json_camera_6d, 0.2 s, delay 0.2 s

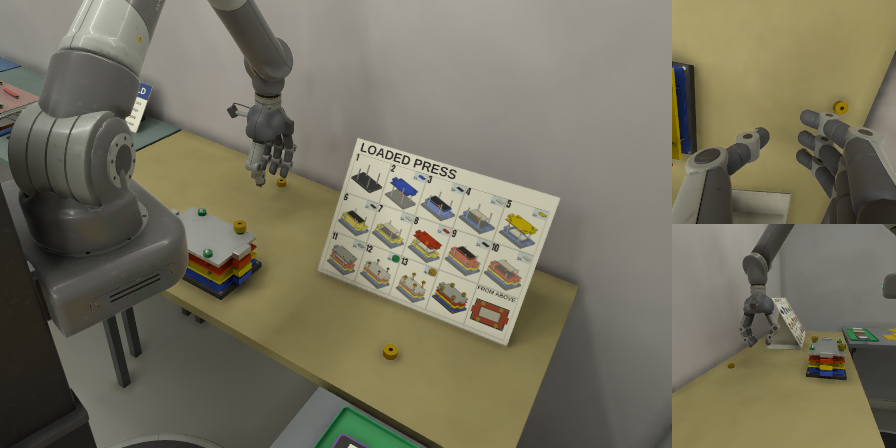R -168 -128 1331, -9 80 60, 41 -52 75, 38, tips 0 -32 176, 30 29 178, 0 29 178, -30 29 178. Base. Camera 794, 7 -81 -58
{"arm": {"position": [-0.168, -0.128, 1.331], "rotation": [-0.908, -0.309, 0.282, 0.409, -0.517, 0.752], "gripper": 0.038, "thumb": [0.000, -0.032, 0.176], "index": [0.030, 0.029, 0.178], "middle": [0.000, 0.029, 0.178], "ring": [-0.030, 0.029, 0.178]}, "base": [0.000, 0.000, 0.000]}

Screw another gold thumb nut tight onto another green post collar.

{"arm": {"position": [-0.161, -0.142, 1.369], "rotation": [-0.953, 0.106, -0.283, -0.289, -0.593, 0.752], "gripper": 0.038, "thumb": [0.000, -0.032, 0.176], "index": [0.030, 0.030, 0.178], "middle": [0.000, 0.030, 0.178], "ring": [-0.030, 0.030, 0.178]}, "base": [0.000, 0.000, -0.001]}
